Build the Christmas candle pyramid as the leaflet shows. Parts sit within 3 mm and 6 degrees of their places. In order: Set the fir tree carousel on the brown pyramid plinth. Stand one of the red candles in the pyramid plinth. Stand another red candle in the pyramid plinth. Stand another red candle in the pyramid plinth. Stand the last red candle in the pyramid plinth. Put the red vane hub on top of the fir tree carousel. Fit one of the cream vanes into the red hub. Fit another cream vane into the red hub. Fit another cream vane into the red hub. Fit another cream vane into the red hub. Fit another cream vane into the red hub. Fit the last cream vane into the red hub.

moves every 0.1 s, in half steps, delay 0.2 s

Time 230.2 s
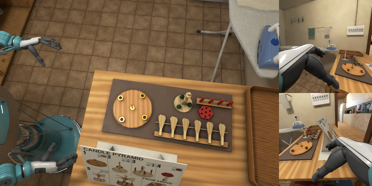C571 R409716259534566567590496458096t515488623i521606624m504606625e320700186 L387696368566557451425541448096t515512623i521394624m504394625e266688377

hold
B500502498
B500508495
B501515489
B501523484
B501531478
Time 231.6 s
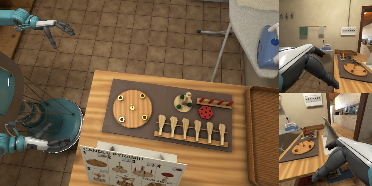C571 R400716281548566558580496440096t515488623i521606624m504606625e298700225 L401696393554557439416541464096t515512623i521394624m504394625e282688422

B505569451
B505569451
B505568452
B505567452
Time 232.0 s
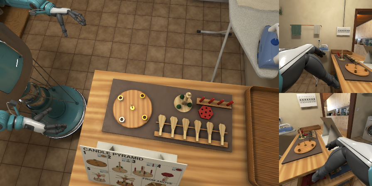C571 R396716297555566552571496430096t515488623i521606624m504606625e287700258 L411696407546557432412541476096t515512623i521394624m504394625e300688455

B505565454
B504561456
B503558459
B503554462
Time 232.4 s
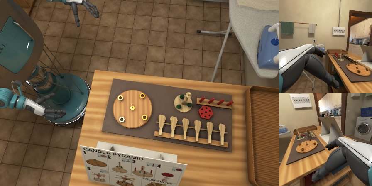C571 R395716316563566542558496419096t515488623i521606624m504606625e281700292 L428696422534557425409541490096t515512623i521394624m504394625e323688485

B503548465
B502542469
B502536474
B501530479
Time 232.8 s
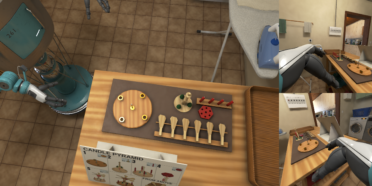C571 R395716330567566534549496413096t515488623i521606624m504606625e280700320 L441696431525557422409541501096t515512623i521394624m504394625e345688507

B501522484
B501515490
B500507495
B500503497
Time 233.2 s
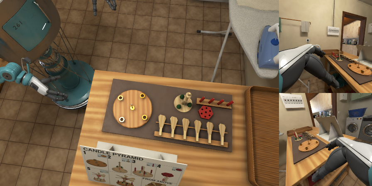C571 R397716337569566530543496410096t515488623i521606624m504606625e281700336 L448696435520557421409541507096t515512623i521394624m504394625e359688518

B501506494
B503513488
B505520482
B506526476
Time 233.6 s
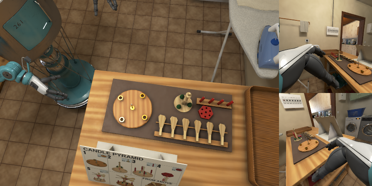C571 R396716337570566529542496409096t515488623i521606624m504606625e281700339 L449696435519557420409541508096t515512623i521394624m504394625e362688520

B508531469
B509537464
B511542460
B512547455
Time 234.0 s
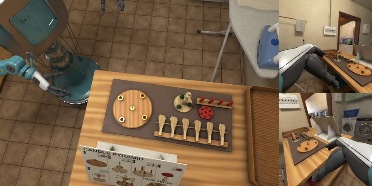C571 R398716342572566523534496406096t515488623i521606624m504606625e283700351 L460696434512557419410541516096t515512623i521394624m504394625e377688526

B514551450
B515554446
B516558443
B517561440
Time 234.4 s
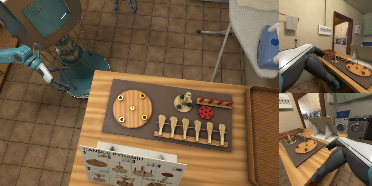C571 R403716349574566512520496402096t515488623i521606624m504606625e289700375 L477696432500557418414541529096t515512623i521394624m504394625e407688534

B518564438
B519565436
B519567435
B519568434
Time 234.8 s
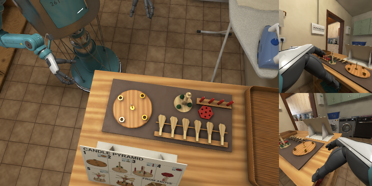C571 R408716357575566500503496400096t515488623i521606624m504606625e303700404 L495696426487557419419541543096t515512623i521394624m504394625e448688538

B519568433
B519567433
B519566435
B519565437
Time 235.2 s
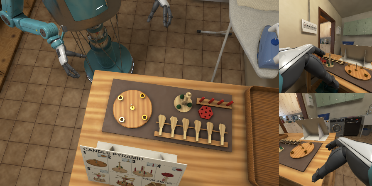C571 R418716365574566484483496402096t515488623i521606624m504606625e324700432 L517696415470557424430541558096t515512623i521394624m504394625e494688534

B518563438
B517561440
B516557444
B515554448
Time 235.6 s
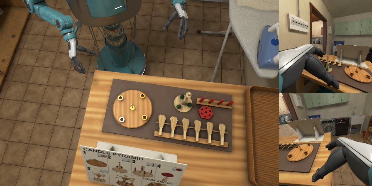C571 R428716370569566470463496407096t515488623i521606624m504606625e349700455 L535696399456557431443541571096t515512623i521394624m504394625e536688521

B513550451
B512545455
B510540461
B509535466
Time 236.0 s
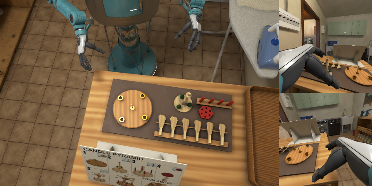C571 R438716374562566458447496415096t515488623i521606624m504606625e374700470 L549696382444557441457541580096t515512623i521394624m504394625e569688504

B507530471
B506524477
B504518483
B503512488
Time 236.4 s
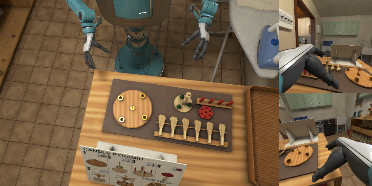C571 R444716375558566452439496421096t515488623i521606624m504606625e391700478 L555696372438557447465541584096t515512623i521394624m504394625e589688490

hold
hold
hold
hold
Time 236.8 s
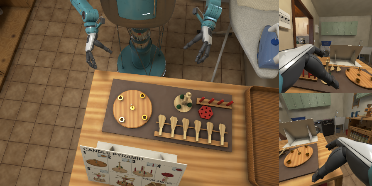C571 R446716375556566450436496423096t515488623i521606624m504606625e397700480 L557696369436557449468541585096t515512623i521394624m504394625e595688484

hold
hold
hold
hold
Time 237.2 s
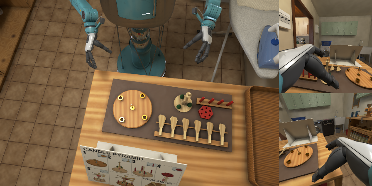C571 R445716375556566450436496423096t515488623i521606624m504606625e397700480 L556696369436557448468541585096t515512623i521394624m504394625e595688485

R500508500e523514512 L500508500e500506500
R500522500e557536527 L500522500e502516500
R502538500e576552531 L500538500e502528500
R500548500e577554529 L502548498e502532500
R500552500e572550524 L500554498e504532499
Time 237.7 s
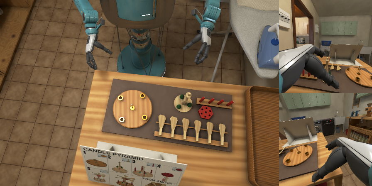C571 R445719375556566450436496423096t515488623i521606624m504606625e403704483 L556698369437558448468541585096t515512623i521394624m504394625e595689485

R500550500e575548519 L500550500e504530499
R500540498e624548515 L500538502e502530502
R500524498e620538508 L500522500e502524500
Re564516501 L502506500e502510500
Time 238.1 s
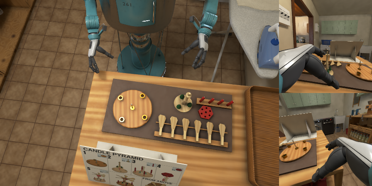C571 R445731375556566450436496423096t515488623i521606624m504606625e419715488 L556711369437558448468541585096t515512623i521394624m504394625e596696484

hold
L498500502
hold
hold
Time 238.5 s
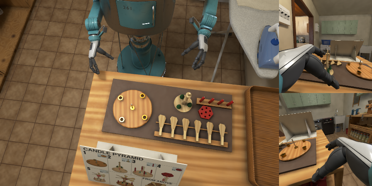C571 R445732374556566450436496423096t515488623i521606624m504606625e435720489 L556712369436557448468541585096t515512623i521394624m504394625e596699484

R500502500
Li498500500m500512501
Li496500500m500543488
Li495500500m501559464
Li496500500m502546454
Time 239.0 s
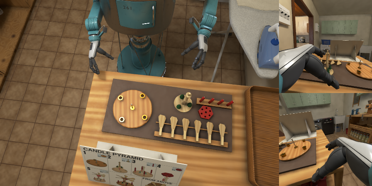C571 R445733374556566450436496423096t515488623i521606624m504606625e435719489 L556712369436557448468541585096t515512623i521394624m504396626e596699485

Lm502522464
hold
Lm500502493
Lm500500495
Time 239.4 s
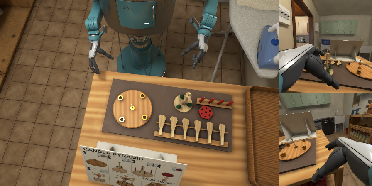C571 R445733374556566450436496423096t515488623i521606624m504606625e435719489 L556712369436557448468541585073t515512623i516395624m505454587e596699485

L509498492502500502500t500495501i500508501m500500496
L528496478507500505500
L553496460512500508500t500491501i500511501
L574494444519500510500t500489500i500507500
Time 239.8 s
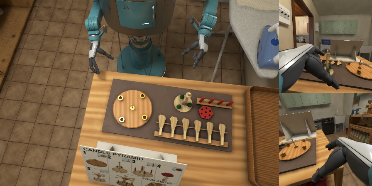C571 R445733374556566450436496423096t515488623i521606624m504606625e435719489 L557712368436557449468541585070t515511623i516396624m506456575e597699484

L576488423523500514500t500487500i500510500
L555486401526500515500t500488500i500513500
L525488393526500515500t500487500i500514500e555472372
L491490400523498514500t500487500i500512500e542466375
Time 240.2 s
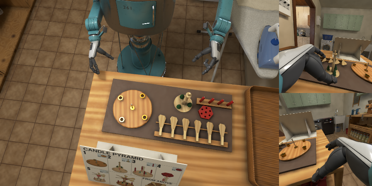C571 R445733374556566450436496423096t515488623i521606624m504606625e435719489 L571710357431558457466526590051t515499624i516409625m506456574e612691470

L471492410521498512500t500492500e534448379
L464504424516498509500t500499500i500502500e513470397
L461522439511498506500t500498500i500501500
L461532459t500499500i500502500
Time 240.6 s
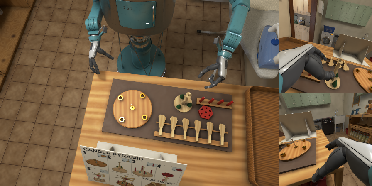C571 R445733374556566450436496423096t515488623i521606624m504606625e435720489 L570708335425558467464506593029t515484624i516424625m506456574e623682442

L465534479t501486498i501514498m500500498
L480524492500500500500t500498500i499500500m500500501
L491510498m500500501
Lm500500501
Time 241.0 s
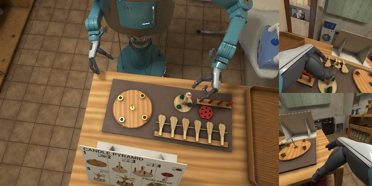C571 R445733374556566450436496423096t515488623i521606624m504606625e435720489 L564713326424557470463500593028t515483624i516425625m506456574e618689431

hold
hold
L485510495t500498500
L469522490t500494500i500505500m500500499
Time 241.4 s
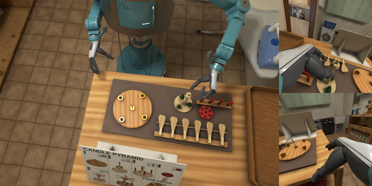C571 R445733374556566450436496423096t515488623i521606624m504606625e435720489 L562715326424557470463500593025t515481624i515425625m506456575e617690430

L465524487t500497500i500502500m500500499
L469520488t500495500i500505500m500500501
L480514494t500496500i500504500m500500501
L491508498
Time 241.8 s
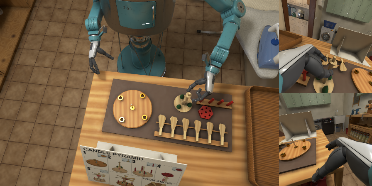C571 R445733374556566450436496423096t515488623i521606624m504606625e435720489 L557718324424557470463500593021t515478624i515427625m506457574e613696428

Lt500496500i500504500
Lt500496500i500504500
Lt500496500i500505500
Lt500496500i500505500
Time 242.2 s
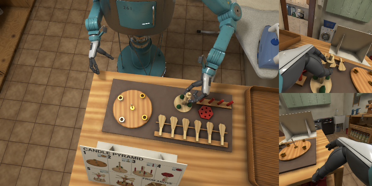C571 R445733374556566450436496423096t515488623i521606624m504606625e435720489 L554720323424557470463500593015t515474624i515431625m506457574e611699427

Lt499496500i500505500
Lt499496500i500505500
Lt500496500i501505500
Lt500495500i501505500
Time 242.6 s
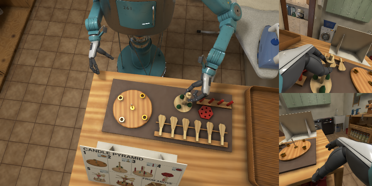C571 R445733374556566450436496423096t515488623i521606624m504606625e435720489 L554720323424557470463500593009t516470624i515436625m506457574e611699427

Lt501496499i501504499
Lt501489496i501511496m500500497
L500498500t502482493i503518493
L500480500t502481493i503518493m500500497
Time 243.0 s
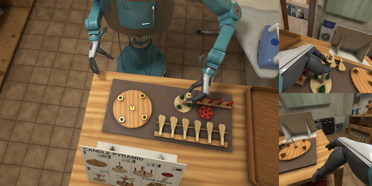C571 R445733374556566450436496423096t515488623i521606624m504606625e435720489 L554720323424557470463500593004t515467625i516439626m506457574e611699427

L498460498t502481493i503519493m500500497
L487450497500504500500m500500497
L471448496500506500500m500500497
L443444493500512500500m500500497
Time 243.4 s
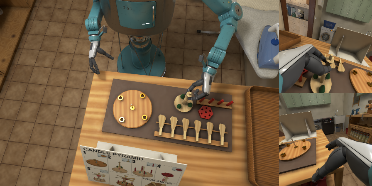C571 R445733374556566450436496423096t515488623i521606624m504606625e435720489 L554716323424557470463500593002t515466624i516441625m506456571e612698426

L418442488500518500500
L403440485500522500500m500500497
L399440484500522500500
L395446485500522500500m500500497
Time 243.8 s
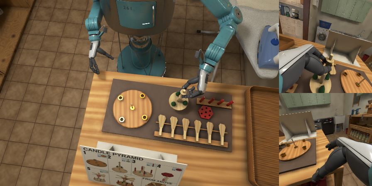C571 R445733374556566450436496423096t515488623i521606624m504606625e435720489 L543704322422557476471500596002t515466624i516441625m506456568e609697417

L389454486500522500500
L387466485500522500500
L385476485500522500500m500499498
L382486484500522502500
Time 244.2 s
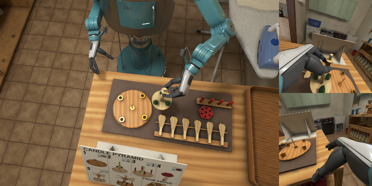C571 R445733374556566450436496423096t515488623i521606624m504606625e435720489 L519693319419558490487500599002t515466624i516441625m507456565e597698400

L387494485498520502500
L408504488498516500500
L435514491500510500500
L466524495500506500500
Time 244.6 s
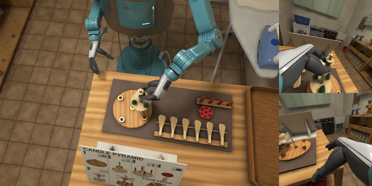C571 R445733374556566450436496423096t515488623i521606624m504606625e435720489 L494689316418557503504500600003t515466624i516441625m507455563e579697386

L487530499
L498522500
L500508500
hold
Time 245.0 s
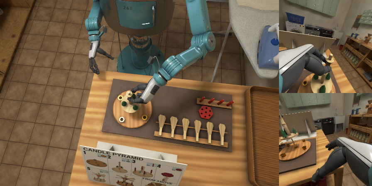C571 R445733374556566450436496423096t515488623i521606624m504606625e435720489 L485694315419558508510500600003t515466624i516441625m507455563e572698384

hold
hold
L498504498e504498499
L496510499e502498502
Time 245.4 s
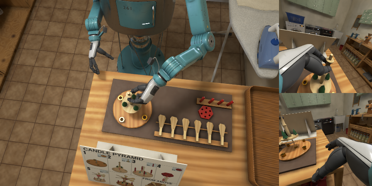C571 R445733374556566450436496423096t515488623i521606624m504606625e435720489 L485695315419558508509500600003t515466624i516441625m507455563e572698385

L496510499
L498510500
L500512500
L500514500
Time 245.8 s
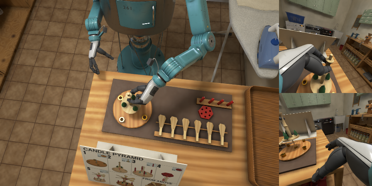C571 R445733374556566450436496423096t515488623i521606624m504606625e435719489 L484696315419558508509500600003t515466624i516441625m507455563e572698385

L500518502
L500526502
L502536500
L502546500
